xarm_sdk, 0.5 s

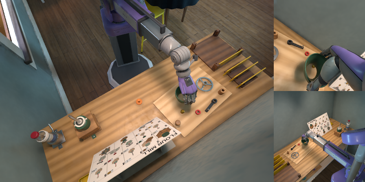R 742 231 144, 0 0 -100, 98 20 0, 93, tips 16 -11 122, 21 103 119, 3 103 123, -12 99 119, -28 96 101. Base. Camera 980 -52 843, -42 4 -91, 25 97 -8
arm.set_servo_cartesian([742.1, 230.5, 144.0, 179.7, 0.0, 101.4])
arm.set_gripper_position(850)
arm.move_thumb(15.5, -11.2, 121.6)
arm.move_index(21.1, 102.7, 119.3)
arm.move_middle(3.5, 103.1, 123.0)
arm.move_ring(-12.5, 99.0, 119.0)
arm.move_little(-28.3, 96.2, 101.2)
base.move(0.0, 0.0, 0.0)

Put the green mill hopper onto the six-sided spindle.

arm.set_servo_cartesian([742.5, 108.6, 189.4, 180.0, 0.2, 92.6])
arm.set_gripper_position(769)
arm.move_thumb(13.7, 21.1, 123.6)
arm.move_index(20.4, 85.5, 123.0)
arm.move_middle(4.0, 91.2, 124.1)
arm.move_ring(-11.7, 92.3, 120.0)
base.move(0.0, 0.1, 0.0)
